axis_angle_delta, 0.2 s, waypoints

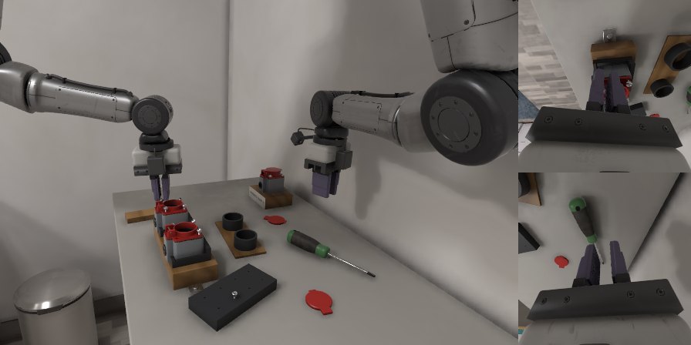R 320 -200 134, 0 0 -100, 90 -43 0, 19. L 210 139 107, 3 -4 -100, 49 -87 5, 7. Base. Camera -353 -271 372, 91 30 -30, 33 -94 4

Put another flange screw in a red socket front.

right position: 0.0 0.0 0.0
left position: 0.0 0.0 -0.2; gripper: 0.0
base: 0.0 0.0 0.0
